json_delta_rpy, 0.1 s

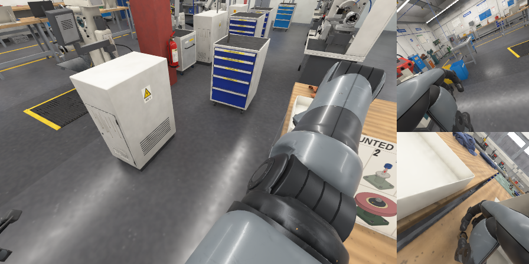R 37 -792 883, -2 4 -100, -89 -46 0, 6, tips 17 29 108, 25 59 109, 6 44 70, -13 41 62. L 528 189 1049, 33 -2 -94, -77 -58 -26, 26, tips 17 -17 108, 27 -76 109, 6 -44 75, -13 -40 66. Base. Head -49 43. Camera 105 -63 1502, 48 -55 -68, -75 -66 0

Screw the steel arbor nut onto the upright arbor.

{"right": {"position": {"x": 14.0, "y": 10.7, "z": 6.5}, "rotation": {"roll": 0.9, "pitch": -1.0, "yaw": 2.4}, "grip": 0.00}, "left": {"grip": 0.28}}
